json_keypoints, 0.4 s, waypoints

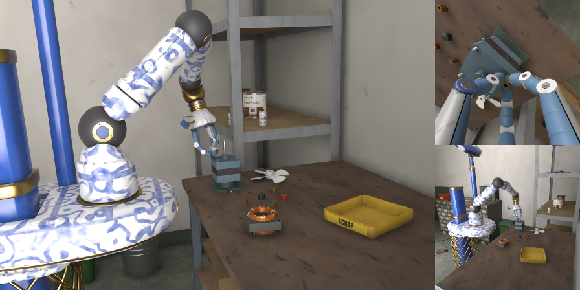R 389 284 119, 21 -21 -95, -14 96 -24, 8, tips 0 -13 147, 9 6 145, -11 5 146. Base. Camera 117 -959 420, 22 95 -21, 97 -24 -5
{"arm": {"points": [364.3, 309.5, 233.1, 391.4, 270.8, 122.0, 387.5, 297.6, 115.2], "thumb": [0.0, -12.6, 146.6], "index": [9.4, 5.6, 145.4], "middle": [-11.3, 5.2, 146.1]}, "base": [0.0, 0.0, 0.000]}

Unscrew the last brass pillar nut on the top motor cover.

{"arm": {"points": [364.1, 309.8, 233.0, 398.4, 280.4, 121.4, 380.7, 287.9, 115.7], "thumb": [0.0, -1.2, 140.8], "index": [-0.8, -1.5, 139.5], "middle": [3.8, -0.6, 137.7]}, "base": [0.4, 0.0, 0.000]}
